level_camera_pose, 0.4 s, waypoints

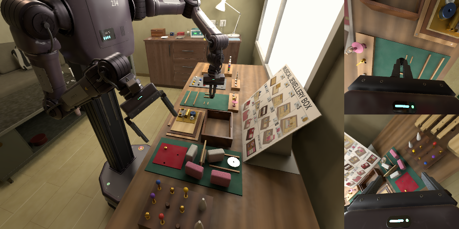R -55 320 383, 52 83 -22, -74 32 -59, 110. L 206 474 824, 0 100 0, -99 0 15, 7. Base. Camera 550, -3 59 81, 100 5 0
R486580346552583478426532441110 L551618456500600500401500515007 B500500500

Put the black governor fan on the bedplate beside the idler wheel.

L525619424500600500404500527005
